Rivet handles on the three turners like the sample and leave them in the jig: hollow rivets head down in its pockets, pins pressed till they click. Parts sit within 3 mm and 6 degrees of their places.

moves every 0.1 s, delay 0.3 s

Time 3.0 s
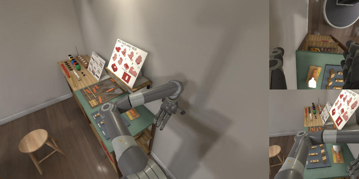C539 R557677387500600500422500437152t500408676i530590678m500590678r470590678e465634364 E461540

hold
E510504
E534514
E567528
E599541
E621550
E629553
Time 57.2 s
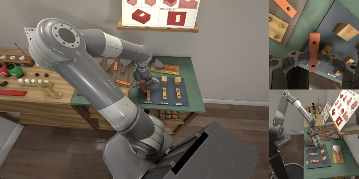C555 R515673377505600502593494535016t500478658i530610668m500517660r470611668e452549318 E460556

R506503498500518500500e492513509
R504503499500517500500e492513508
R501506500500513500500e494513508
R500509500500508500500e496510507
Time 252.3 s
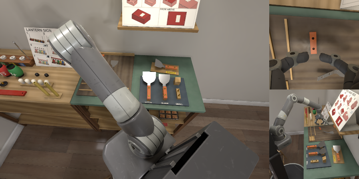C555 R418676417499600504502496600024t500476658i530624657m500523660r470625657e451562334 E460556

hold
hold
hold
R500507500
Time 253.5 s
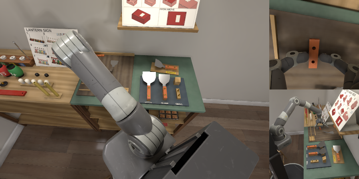C555 R417690417500600505497495600024t500476658i530624657m500522660r470625657e449567337 E460556

hold
Rt500499500m500499500
Rt500500499i500497502m500497499r500497502
Ri500493506r500494505
Rt500501499i500493506r500493506
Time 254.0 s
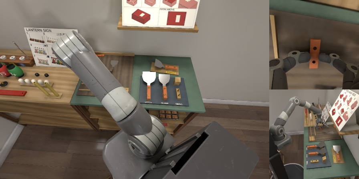C555 R417689418499600505497495600016t500480658i530624657m500520660r470625657e449567337 E460556

Ri500493505r500494505
Ri500493505r500492506
Ri500494504
Rr500495503
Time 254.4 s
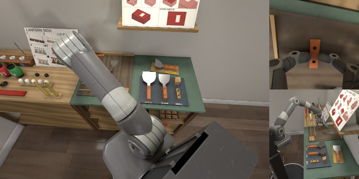C555 R417689418500600505497495600016t500480658i530618662m500519660r470619662e449567337 E460556

R500499500
R500493500500501500500
R500483500500502500500
R500470500500505500500
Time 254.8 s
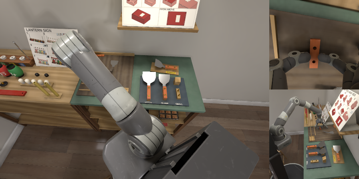C555 R417689417500600505497495600016t500480658i530612667m500519660r470611667e449567337 E460556

R502461500500509500500
R511459497500514500500
R524463494500517499500
R537475490500515499500
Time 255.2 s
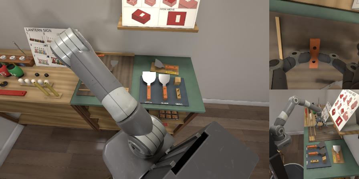C555 R418678417500600505505495600016t500480658i530611667m500519660r470611667e451561333 E460556

R546488487499514500500
R551496486499513500500
R552499487499513500500
R551500486500513499500
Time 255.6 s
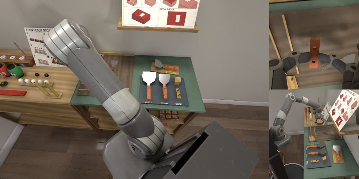C555 R430666414501600506526494596016t500480658i530611667m500519660r470611667e457550326 E460556

R551500487500513499500
R551500486499513499500
R551500486499513500500
R551500487500513500500
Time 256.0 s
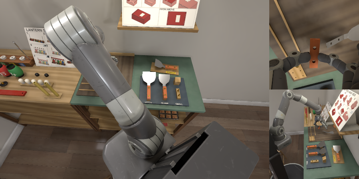C555 R453666408502600505545494589016t500480658i530611667m500519660r470611667e465542322 E460556

R551500487500513499500e513491495
R550500486499513499500e512493496
R550500486499513499500e514493497
R552500486500513499500e515493498
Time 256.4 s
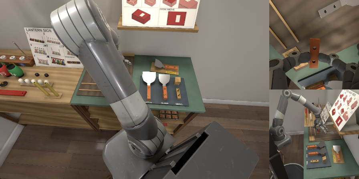C555 R475666402502600505562495578016t500480658i530611667m500519660r470611667e473537319 E460556

R552500486500513500500
R551500486500513500500
R551500487500513499500i500499501m500497499
R550500487499513499500
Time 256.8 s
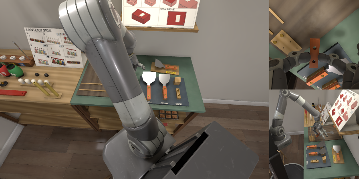C555 R498666395503600504577495564016t500480658i530611667m500519660r470611667e480533319 E460556

R550500487499513499500
R551500486500513499500
R551500486500513500500
R551499486500514500500
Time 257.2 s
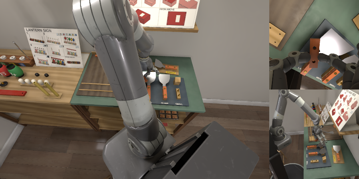C555 R520666389504600503588495547016t500480658i530611668m500518660r470611667e487532320 E460556

R551500487500514499500
R551500486500513499500
R551500486500512499500
R551502487500511499500
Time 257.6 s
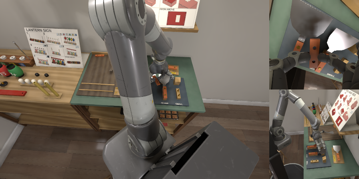C555 R543666383504600502596495528016t500480658i530611668m500518660r470611667e494532324 E460556

R548506488500512500500
R536514490499513500500
R522521494500513499500
R509521498500509499500
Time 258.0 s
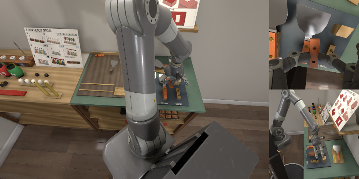C555 R565667377505600501599495510016t500480658i530611668m500518660r470611667e502535332 E460556

R502516499500504499500
R500508500
hold
hold
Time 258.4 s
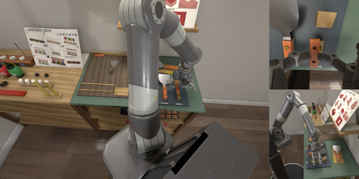C555 R574675374505600499600495494016t500480658i530611668m500518660r470611667e505541341 E460556

hold
R506502494500501500500
R511504487501501500500
R511505487
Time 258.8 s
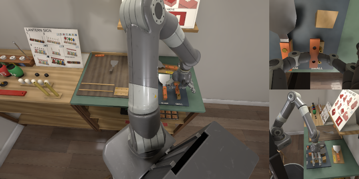C555 R574676374505600500600495493016t500480658i530610668m500518660r470611667e505541341 E460556

R508505491
R504505496
R502504498
R500503499
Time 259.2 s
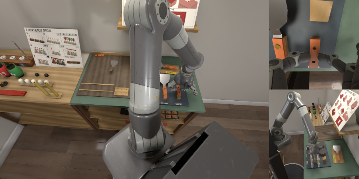C555 R578678370505600501600495492016t500480658i530610668m500518660r470611667e509541341 E460556

R499503500
hold
hold
hold
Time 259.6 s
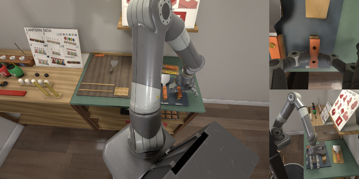C555 R579680369505600500600495492016t500480658i530610668m500518660r470611667e510541342 E460556

hold
R500496500
R500492500
R500494500
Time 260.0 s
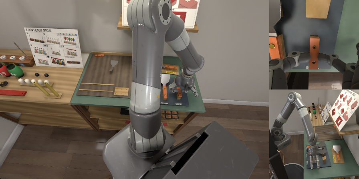C555 R579680369505600500600495492016t500480658i530610668m500518660r470611667e510541342 E460556

hold
hold
R501500499504500500500
R500501498509500500500
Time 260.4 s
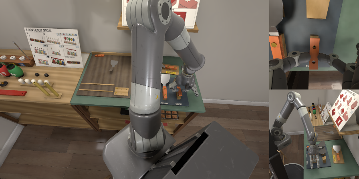C555 R579678369505600500600495492016t500480658i530610668m500518660r470611667e509540340 E460556

R500501498511500500500
R500500499511500500500
R500500500
R500500499502500500500
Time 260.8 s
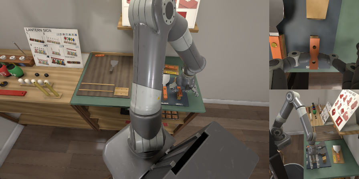C555 R578678369505599509600495492016t500480658i530610668m500518660r470611667e514537335 E460556

R499502500
R500503500
R501503500
R500503501
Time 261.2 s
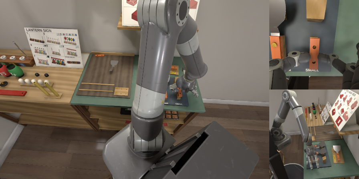C555 R579678369505598517600496492016t500480658i530610668m500518660r470611667e517535332 E460556

hold
hold
hold
R500495500498500500500
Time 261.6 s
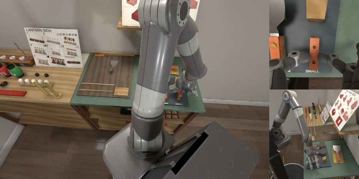C555 R579680369505598517600496492016t500480658i530610668m500518660r470611667e517535333 E460556

R498490502494500500500
R492490508491500500500
R488494513490500500500
R489497512491500500500
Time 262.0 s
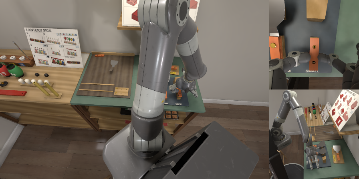C555 R579678369505599514600496492016t500480658i530610668m500518660r470611667e514536333 E460556

R492499508494500500500
R496499504497500500500
hold
hold
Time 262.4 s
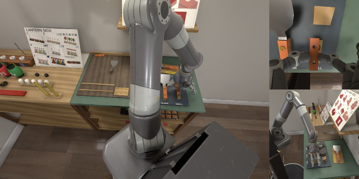C555 R574676373505600501600495492016t500480658i530610668m500518660r470611667e506540339 E460556

hold
R503502496507500500500
R507503492514500500500
R510502488517500501500e530481471
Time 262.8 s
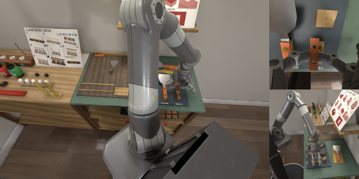C555 R574676374505600500600495493016t500480658i530610668m500518660r470611667e505540340 E460556

R509502488516500501500e530485473
R507504491513501500500e527490478
R506504493510501499500
R503504496506500499500
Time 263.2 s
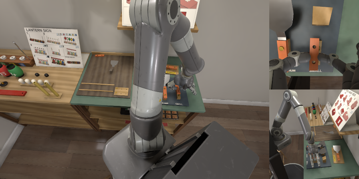C555 R577677371505598519600497492016t500480658i530610668m500518660r470611667e517533329 E460556

R501503499
R499503500
R500503500
R500502500
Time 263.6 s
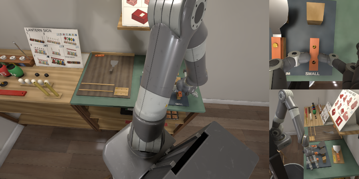C555 R579679369506595531600497491016t500480658i530610668m500518660r470611667e523532325 E460556

hold
hold
hold
R500503500
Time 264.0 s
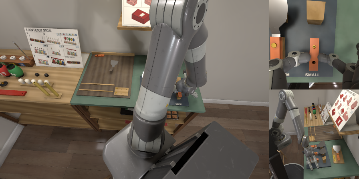C555 R579680369506595531600497491016t500480658i530610668m500518660r470611667e523532326 E460556

R500507500
R500509500
R500508500
R500505499
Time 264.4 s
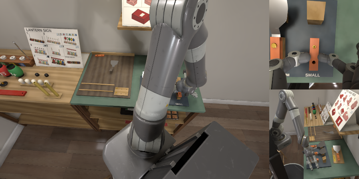C555 R579681369506595531600497491016t500480658i530610668m500518660r470611667e524533327 E460556

Rt500501500
Rm500499500
Rt500499500m500501500
Rt500498500m500503500
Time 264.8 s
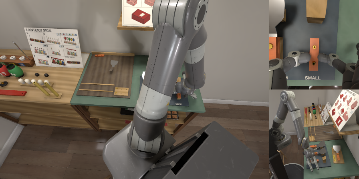C555 R579684369506595531600497491016t500479658i530610668m500518660r470611667e526534329 E460556

Rt500496500m500504500
Ri500505496r500505497
Ri500509493r500509493
Ri500511492r500511492
